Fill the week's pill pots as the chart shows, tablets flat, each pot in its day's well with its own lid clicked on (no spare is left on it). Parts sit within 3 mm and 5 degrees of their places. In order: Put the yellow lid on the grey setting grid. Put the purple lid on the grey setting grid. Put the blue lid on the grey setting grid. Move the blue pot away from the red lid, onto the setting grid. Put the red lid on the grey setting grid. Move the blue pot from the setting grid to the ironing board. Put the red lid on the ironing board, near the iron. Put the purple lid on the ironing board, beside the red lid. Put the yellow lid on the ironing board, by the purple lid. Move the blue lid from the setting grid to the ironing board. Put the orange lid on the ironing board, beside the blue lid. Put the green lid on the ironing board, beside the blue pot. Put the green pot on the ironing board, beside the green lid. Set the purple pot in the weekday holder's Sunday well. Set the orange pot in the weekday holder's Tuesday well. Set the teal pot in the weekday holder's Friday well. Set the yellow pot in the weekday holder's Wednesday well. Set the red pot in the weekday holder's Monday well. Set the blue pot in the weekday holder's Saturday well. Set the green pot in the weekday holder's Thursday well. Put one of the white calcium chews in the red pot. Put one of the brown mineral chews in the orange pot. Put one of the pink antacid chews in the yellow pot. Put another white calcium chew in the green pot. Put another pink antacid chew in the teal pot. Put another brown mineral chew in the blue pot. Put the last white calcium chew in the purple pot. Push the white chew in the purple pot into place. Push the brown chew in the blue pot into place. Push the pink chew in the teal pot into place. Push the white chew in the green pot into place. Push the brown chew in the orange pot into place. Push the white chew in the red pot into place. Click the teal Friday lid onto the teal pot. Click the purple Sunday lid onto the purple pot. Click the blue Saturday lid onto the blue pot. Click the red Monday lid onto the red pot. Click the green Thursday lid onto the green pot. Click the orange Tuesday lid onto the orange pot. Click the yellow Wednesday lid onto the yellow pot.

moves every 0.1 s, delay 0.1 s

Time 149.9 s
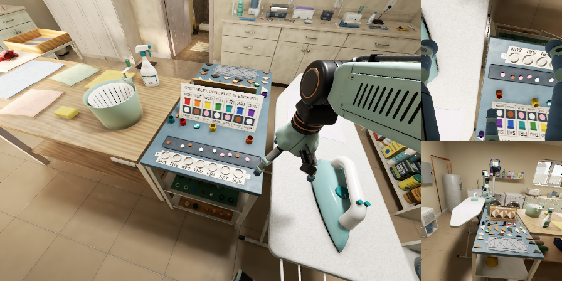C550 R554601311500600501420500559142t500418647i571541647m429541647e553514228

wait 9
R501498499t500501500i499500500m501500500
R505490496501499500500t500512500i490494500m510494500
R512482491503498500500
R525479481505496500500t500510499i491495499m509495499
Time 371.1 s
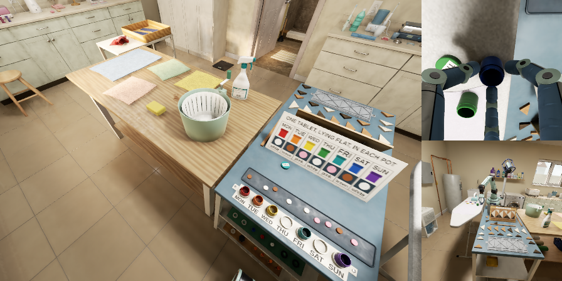C550 R670634269500600500464500593034t500476647i523513647m479512647e599536233

Rt500501500i499500500m501500500
Rt500510496i487493494m513493494
Rt500518491i477487487m523487487
Rt500518491i476486486m523487486
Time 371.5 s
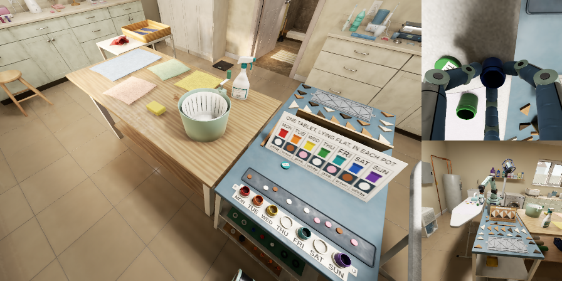C550 R670634269500600500464500593030t500478646i521512646m481512646e599536233

Rt500515494i480488490m519489490
R500499500t500515493i479489489m519488489
R500492500
R496484500
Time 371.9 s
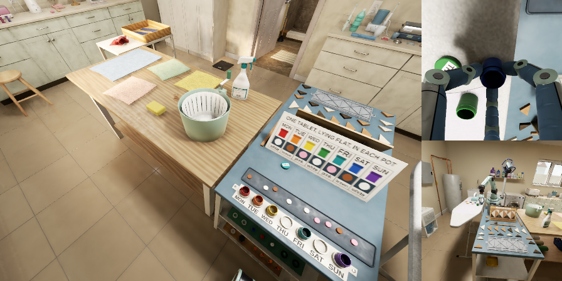C550 R669633269500600500464500593029t500478646i521512646m481512645e599536233

R484484499
R469489499
R453495499
R443499499t500517492i477488488m521487488
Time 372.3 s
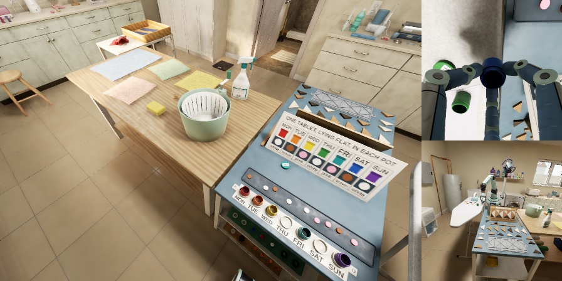C550 R657628269501600500464500593029t500478646i521512646m481512645e589527230

R440503498
R440507498t500519490i474486485m524485485
R440510498t500521489i472485483m526484483
R441512498t500522488i471484481m527483482
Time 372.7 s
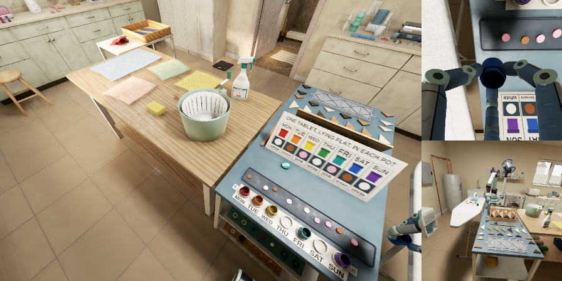C550 R630631268501600500464500593029t500479645i521512646m481512645e573517226

R443516499
R444520499
R448525498t500523488i470484481m528482481
R456529499
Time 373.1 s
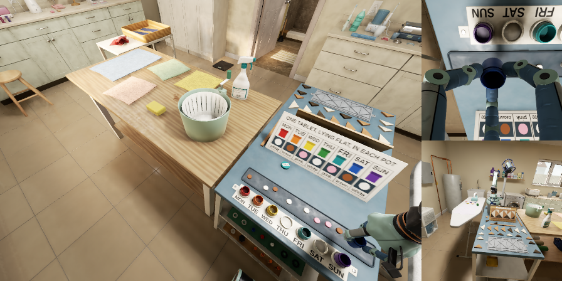C550 R605640268501600500464500593029t500479645i521512646m481511645e565514223

R470529499i470483480m529482480
R485525499
R494515500500500501500i470483481m529482481
Rt500521490i472485484m526484484
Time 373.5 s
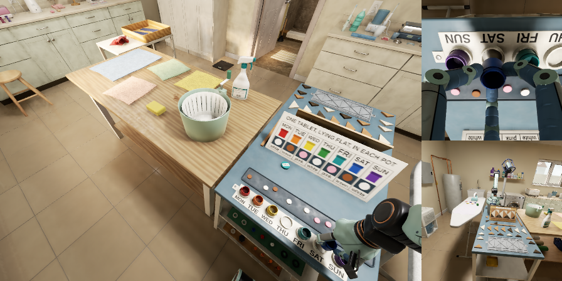C550 R596650267500600500464500593029t500479645i521512646m481511645e567516228

Rt500516493i478489489m520487489
hold
R500501500t500516493i479489489
R501507500
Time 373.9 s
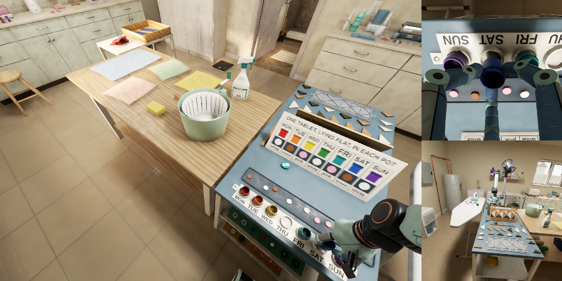C550 R596650267500600500464500593029t500478646i521512646m481511646e567516228

R501513499
R501516499
R500514500t500515493m519488489
R500510500
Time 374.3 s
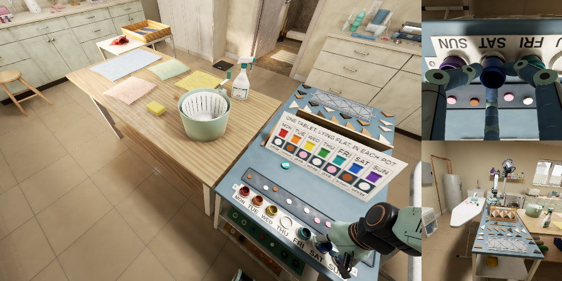C550 R597656267500600500464500593029t500478646i521512646m481511646e570519232

R500507500t500512495i484492493m515491493
Rt500504498i494497498m505497498
Rt500499500i501500500m499500500
Rt500497500i503501500m498501500
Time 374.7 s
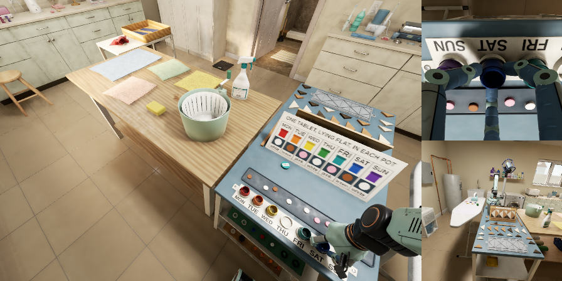C550 R597658267500600500464500593032t500477646i522513646m479512646e571520234

Rt500495500i504502500m496502500
Rt500493500i505503500m494503500
Ri503502500m495503500
hold
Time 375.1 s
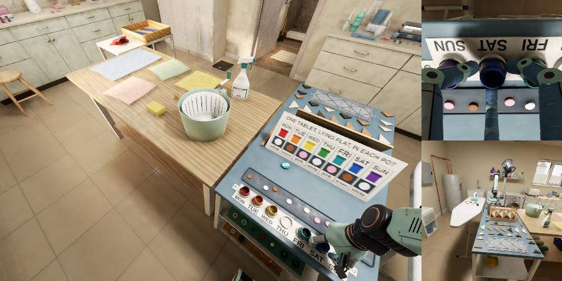C550 R597658267500600500464500593044t500470646i527515646m474515646e571520234

hold
hold
R500490500
R502480500
R512477502
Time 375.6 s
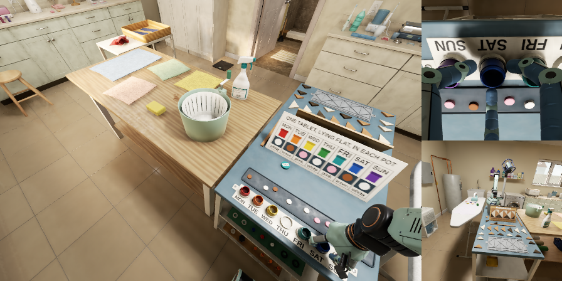C550 R597655267500600500464500593046t500469646i527515646m473516646e569518230

R525476505
R540473507
R551471508
R556473507
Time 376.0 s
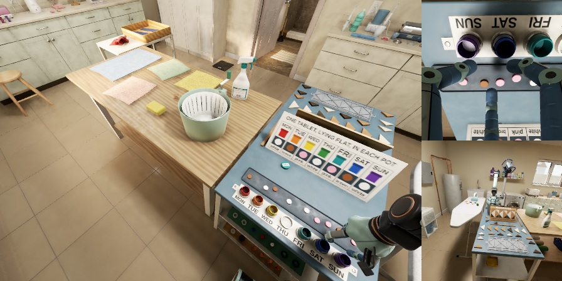C550 R611643269500600500464500593046t500469646i527515646m473516646e571517227

R557476506
R559478506
R561480506
R561482506
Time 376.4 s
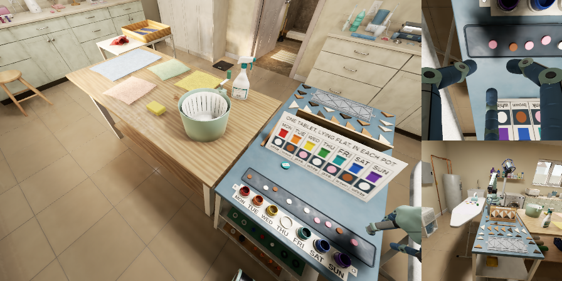C550 R636632272499600500464500593046t500469646i527515646m473516646e581522230

R562483506
R562485505
R562487505
R562490505
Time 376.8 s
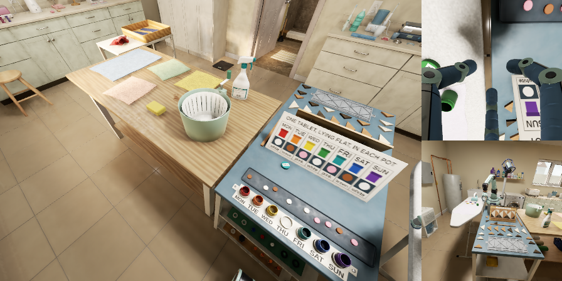C550 R663625274499600500464500593046t500469646i527515646m473516646e596534234

R560494505
R549499504
R535502503
R519502502
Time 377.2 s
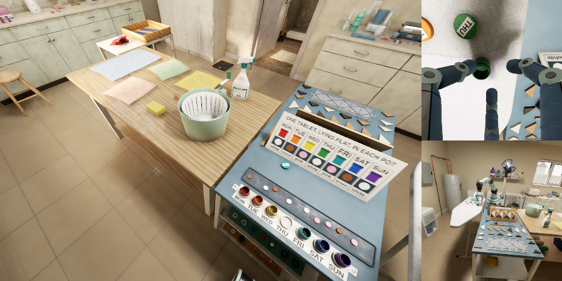C550 R686622276499600500464500593046t500469646i527515646m473516646e612553237

hold
hold
hold
R500509500
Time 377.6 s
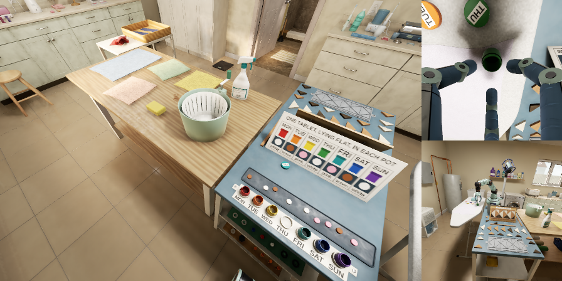C550 R690623276500600500464500593046t500469646i527515646m473516646e613554237

R499518499
R499520499
R499518500t500505500i495498500m504498500
R500514500t500502500i497498499m503498499
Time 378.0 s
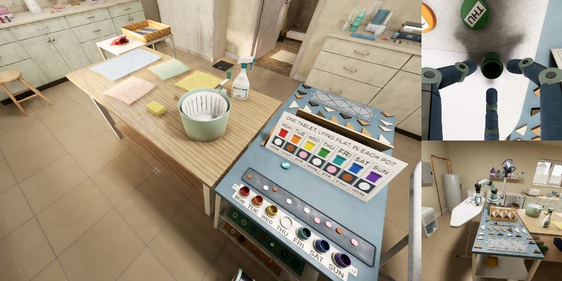C550 R690630276500600500464500593046t500469646i527515646m473516646e613555237

R500509500t500511496i485491494m515491494
R500504500t500504501i497498501m503498501
Ri499500502m500500502
Rt500501500i497499500m502499500
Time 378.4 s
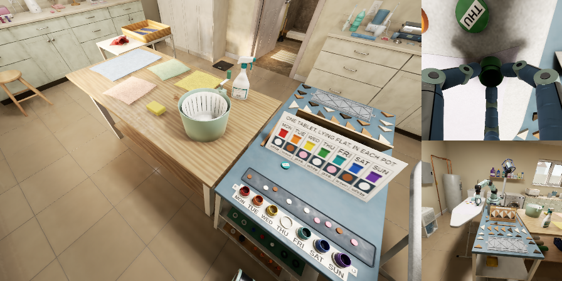C550 R690633276500600500464500593031t500475646i520511646m480512645e613555238

Rt500502498i495497497m505497497
Rt500507497i491495496m510494496
Rt500508498i490495497m510495497
R500499500t500509497i489495496m511495496
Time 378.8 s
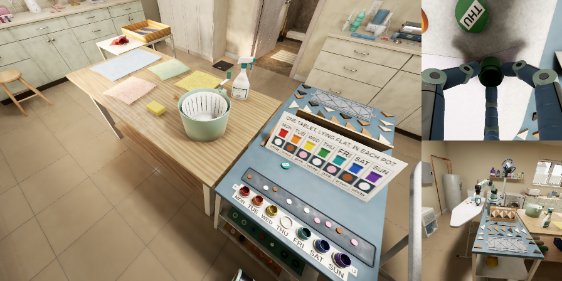C550 R689633276500600500464500593030t500476646i519511645m480511645e613555238

R499491500i488494495m512494495
R496484500t500509497i487493494m513493494
R483482502t500510497i487492494m514492494
R467486503
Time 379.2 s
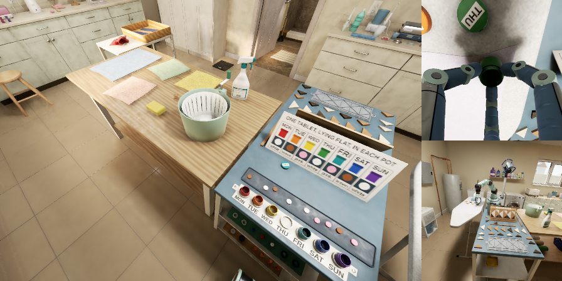C550 R688628276500600500464500593029t500477646i519511646m480511646e610550237

R453490504
R443494505t500509496i487493494
R438497506t500510495i486493493m514493493
R437500505t500511495i485492492m515492493
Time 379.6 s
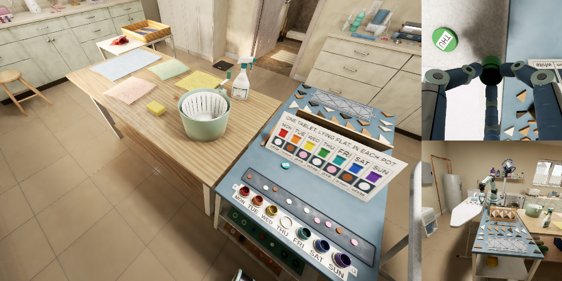C550 R666625278501600500464500593026t500478646i518510646m482510645e593533235

R438502505t500511495i484492492m516492492
R438504505t500512495i483491491m517491491
R438506506t500513494i482490490m518490490
R438507506
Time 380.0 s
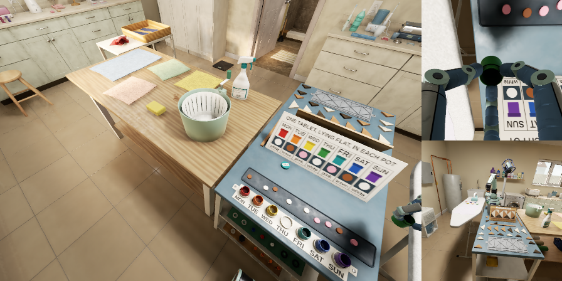C550 R639626281501600500464500593026t500478646i518510646m482511645e578522232

R439508505t500514494i480489489m520489489
R440509505t500515493i479489488m521489488
R440511505t500516492i478488487m522488487
R441513506t500516493m521488488
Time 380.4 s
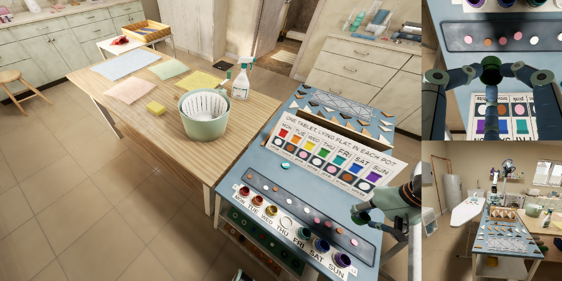C550 R612630283501600500464500593026t500478645i518510645m482510645e567516228

R440517506
R443519505
R445524505
R452529504t500515493i480489488m521489488
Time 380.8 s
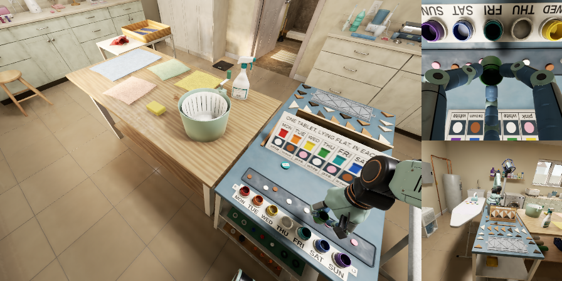C550 R586638285501600500464500593025t500478646i517510645m482510645e561515229

R467529503
R482525502
R493515501
Rt500514494m520490489
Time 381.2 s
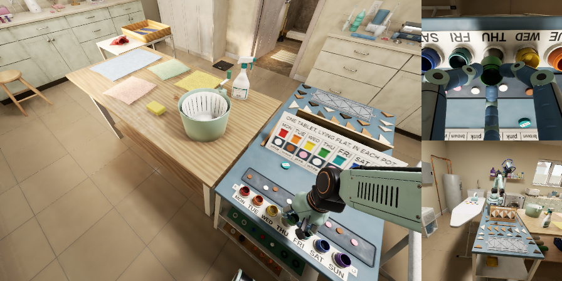C550 R573650286500600500464500593025t500478646i517510645m482510645e561518236

hold
hold
R500508501
R500515501i481490489
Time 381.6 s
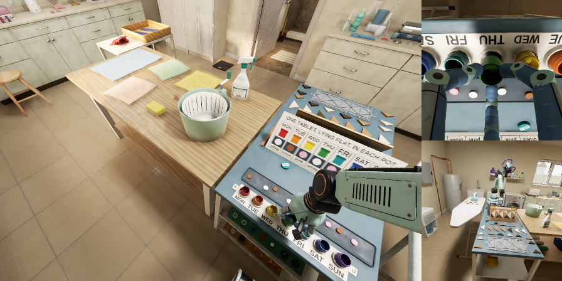C550 R573650286500600500464500593026t500478646i517510645m482510645e561519237

R500515500
R500514499
R500510500
R500506500t500510495i485492492m515492492
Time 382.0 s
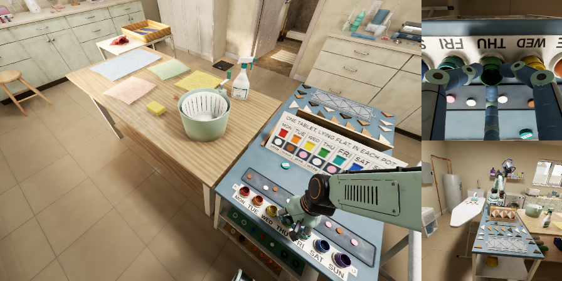C550 R573657286500600500464500593025t500478646i517510645m482510645e563521241

R500505500t500504499i495497498m505497498
R500505500t500499500i501501500m499501500
Rt500497500i502502500m497502500
Rt500495500i504502500m496502500
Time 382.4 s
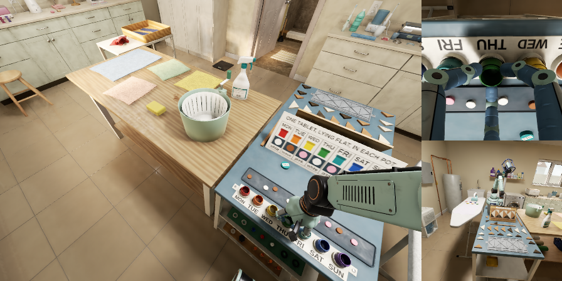C550 R573657286500600500464500593030t500476646i519511645m480511645e563521242

Rt500490500i510506501m491505501
Rt500490500i510506501m491505501
Rt500495501i506504501m494503501
Rt500500501i502501501m498501501
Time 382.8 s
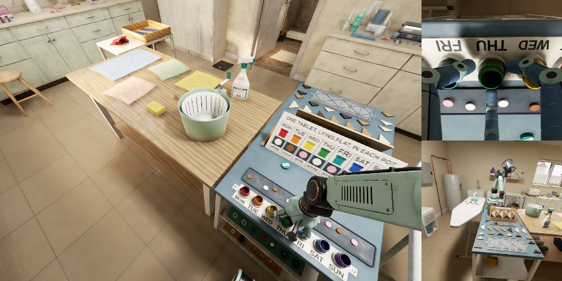C550 R573658286500600500464500593051t500466646i529517646m471516646e563522242

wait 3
Ri499500500
R500498500
R500489500
R500482500
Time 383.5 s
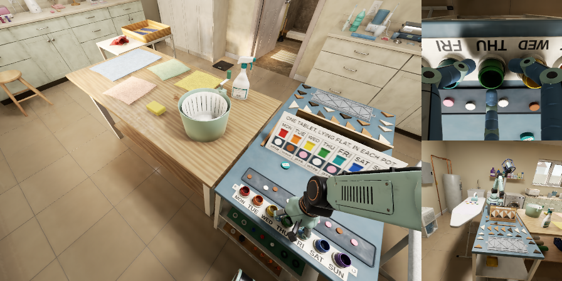C550 R573657286500600500464500593050t500467647i528517647m471516647e562521240

R500486500
hold
hold
hold
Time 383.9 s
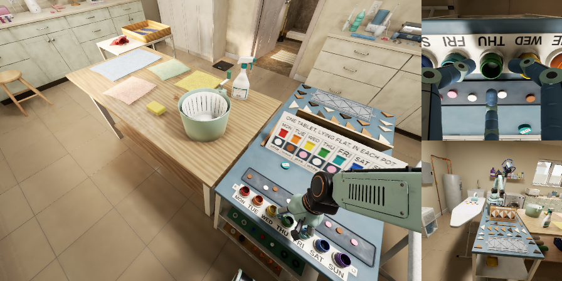C550 R573653286500600500464500593050t500467647i528517647m471516647e561519238

hold
Rt500493502i506503502m494504502
Rt500478504i520511504m481511504
Rt500463502i533519502m468519502
Rt500460498i535520498m466520498
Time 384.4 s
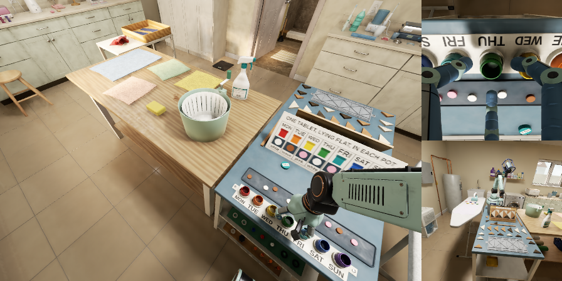C550 R573653286500600500464500593079t500452650i541524651m459524650e561519238

Rt500474496i524514495m476514495
Rt500488496m488507496
Rt500496498i504502498
hold
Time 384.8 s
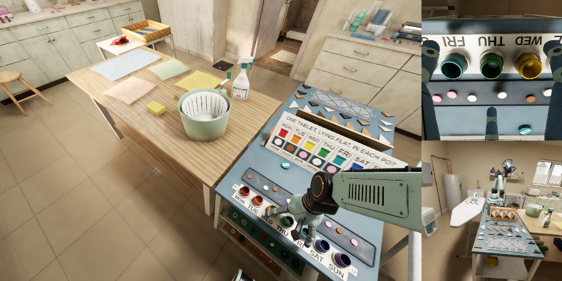C550 R573653286500600500464500593142t500419647i570541647m430541647e561519238

hold
R501498504t500506501i495497500m505497500
R501496508t500514500i490494500m511494500
R501496509t500513500i490494500m510494500
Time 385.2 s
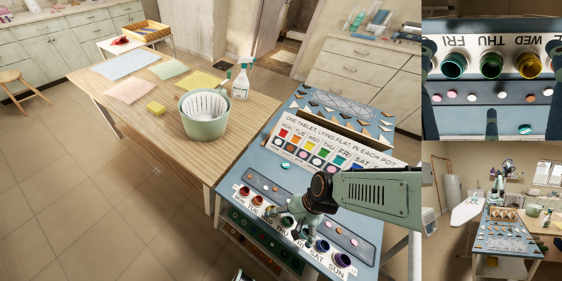C550 R573652287500600500464500593140t500421647i567539647m433539647e561519238

R500496509t500509500i491495500m510494500
R499496510t500506500i491495500m510494500
R498497511i491495500m510494500
R498497510t500505500i491495500m510494500
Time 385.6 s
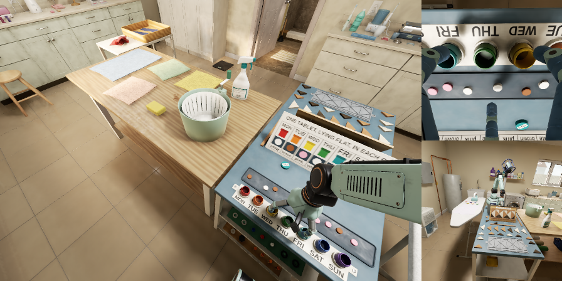C550 R573650292500600500464500593111t500435647i555532647m447531647e561520240

R498497510t500506500i491495500m510494500
R498498509t500508500i490494500m510494500
R497498509t500509500i490494500m510494497
R497497510t500509500i490494496m510494493
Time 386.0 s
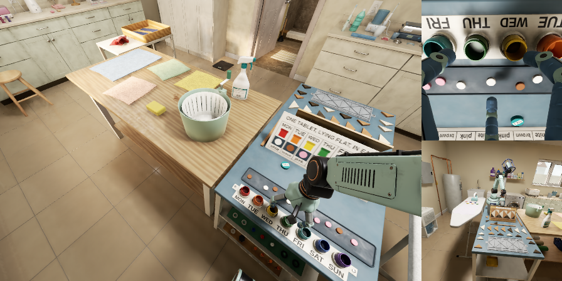C550 R572649296500600500464500593087t500443647i543525647m459524647e561521241

R497498510t500508500i490494491m511494488
R497498510t500508500i489494487m510494489
R497498509t500511494i490494490m509495493
R497498509t500512490i491495494m509495497
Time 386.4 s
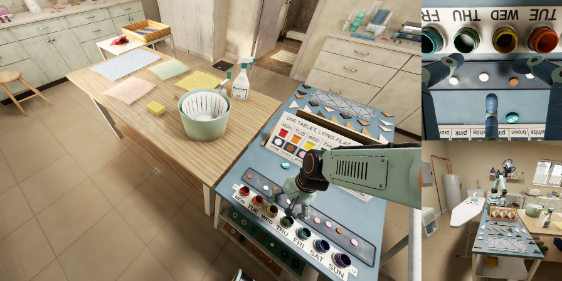C550 R571648300500600500464500593058t500454647i529517636m473516634e560522243

R497499510t500512487i492495498m505497499
R496499510t500511492i495497500m504498500
R496499510t500509496i497498500m502499500
R496499510t500507499
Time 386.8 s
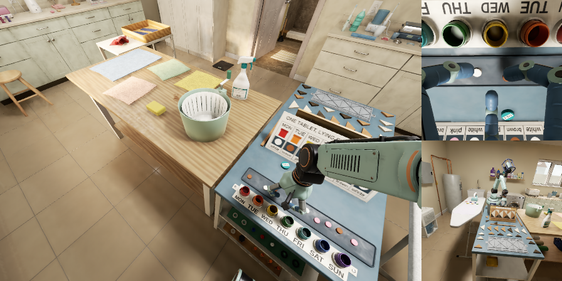C550 R569648305500600500464500593035t500470633i521512633m479512633e560523245

R497499510t500505499
R496500509t500495502i497499499m502499499
R496500510t500502500i499500500m501500500
R496501510
